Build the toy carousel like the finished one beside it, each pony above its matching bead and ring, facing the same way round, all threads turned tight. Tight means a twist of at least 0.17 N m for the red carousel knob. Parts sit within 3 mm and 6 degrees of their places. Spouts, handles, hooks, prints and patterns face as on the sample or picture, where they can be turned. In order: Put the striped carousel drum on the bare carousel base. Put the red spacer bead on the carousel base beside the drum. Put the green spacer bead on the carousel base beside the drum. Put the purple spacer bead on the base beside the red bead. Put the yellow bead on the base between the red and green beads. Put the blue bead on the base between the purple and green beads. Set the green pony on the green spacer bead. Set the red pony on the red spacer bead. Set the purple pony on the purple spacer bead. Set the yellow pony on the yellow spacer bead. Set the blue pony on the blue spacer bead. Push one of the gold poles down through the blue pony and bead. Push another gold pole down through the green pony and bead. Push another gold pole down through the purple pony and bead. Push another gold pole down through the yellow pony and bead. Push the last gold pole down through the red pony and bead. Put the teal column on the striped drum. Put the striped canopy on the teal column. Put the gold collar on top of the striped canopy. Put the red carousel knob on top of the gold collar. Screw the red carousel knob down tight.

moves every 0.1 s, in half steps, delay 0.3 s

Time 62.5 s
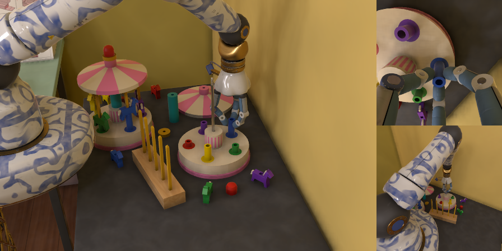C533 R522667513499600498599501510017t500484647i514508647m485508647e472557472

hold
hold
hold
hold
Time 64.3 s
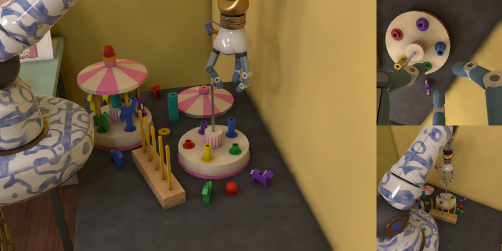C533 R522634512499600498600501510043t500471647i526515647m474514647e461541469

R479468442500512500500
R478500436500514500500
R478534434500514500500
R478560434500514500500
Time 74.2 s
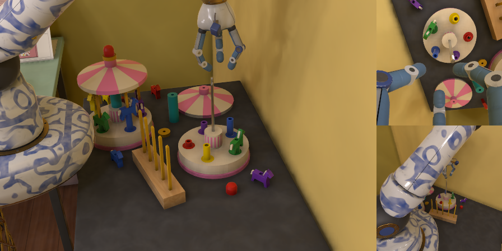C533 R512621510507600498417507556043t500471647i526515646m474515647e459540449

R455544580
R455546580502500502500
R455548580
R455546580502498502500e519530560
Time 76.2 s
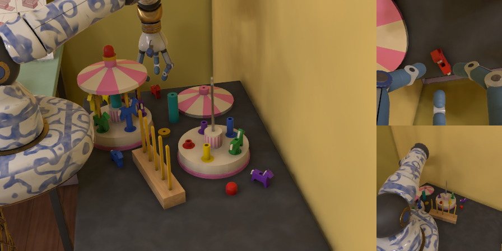C533 R468669588501600500415501553043t500471647i526515646m474515647e462575513

hold
hold
R500502498500502500500
R500508498500504500500
R500516500
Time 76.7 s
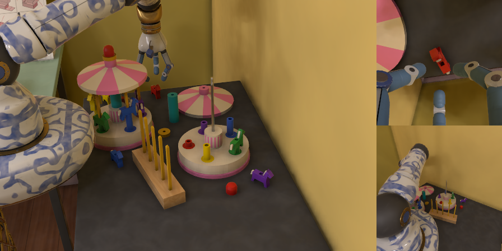C533 R468669588501600500415500552043t500471647i526515646m474515647e462575514

R500524500500502500500
R500534498
R500542498t500503500i498499500m502499500
R500536500t500505500i496498500m504498500
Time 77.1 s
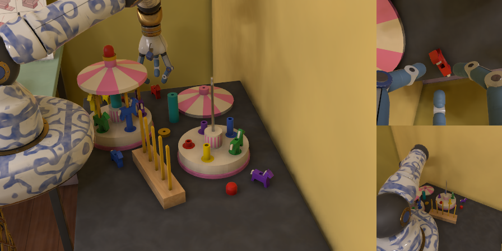C533 R468672588501600500416500554043t500471647i526515646m474515647e462576514

R500522500t500505500
R500510500t500505500i496498500m504498500
Rt500505500i496498500m504497500
Rt500505500i496498500m504497500
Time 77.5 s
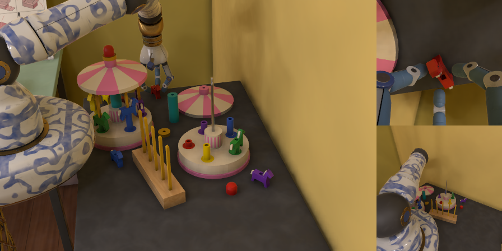C533 R468680588501600500416500555036t500475647i523514646m477513647e462581516

Rt500505500i496497500m504497500
Rt500505500i496497500m504498500
Rt500505500i496497500m504498500
R500496498t500505500i496498500m505498500
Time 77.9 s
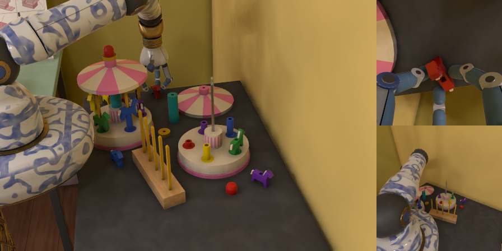C533 R468681588501600500416500555026t500481647i519511646m481511647e462581516

R505482493500502500500t500499500i501500500m505498500
R508464485500506500500t500499500m505497500
R515444470500508500500i500500499m505497499e516460464
R523430459500510500500m506497499
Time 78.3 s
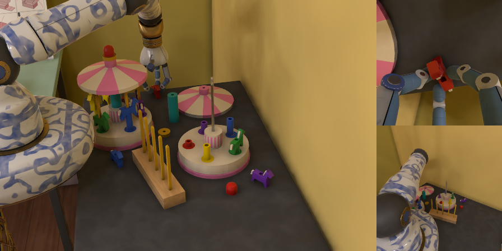C533 R469679588501600500416500555019t500485647i517510647m485508647e463580515

R531428444500514502500t500503499i495497498m504498498
R533434432500518502500
R539444419500522502500
R543454412498522502500t500502499i495498498
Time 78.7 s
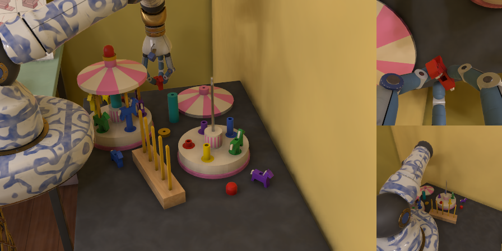C533 R474665579501600501421500562017t500484647i519510647m490505647e466569505

R541466407498524500500e508458422
R538478405498524500500
R537490399498524502500
R533502398500522502500
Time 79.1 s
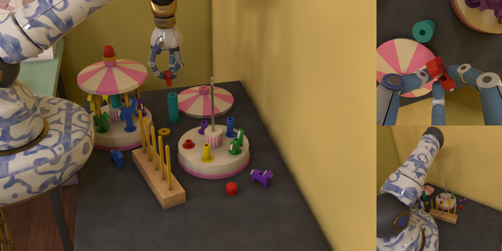C533 R481656562501600501431500573015t500485646i518510647m489505646e468559492

R529512395500516502500
R523516394498510500500e497486429
R519520396498506500500
R517522397
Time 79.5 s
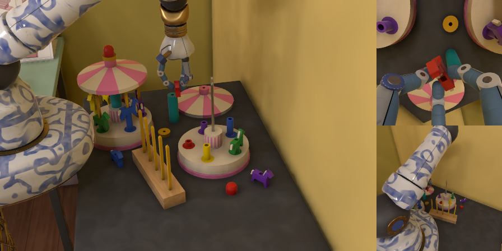C533 R490655537501600501446500584015t500486646i518510647m489505646e468550471

R514522401
R508520410
R506514428
R504510448
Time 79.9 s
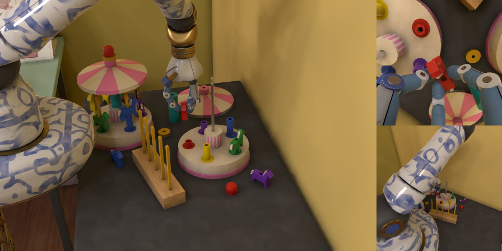C533 R493659517501600500448500585015t500486646i518510647m489505646e467548459

R502506474
R501502492
R500500500
hold
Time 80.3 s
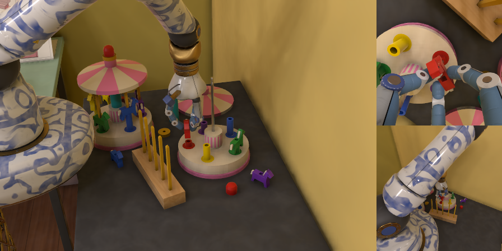C533 R494662502501600500448500585015t500486646i518510647m489505646e464546449

hold
R500504500498500502500
R502510500
R502516502498498502500
R502520502496498501500e517520507
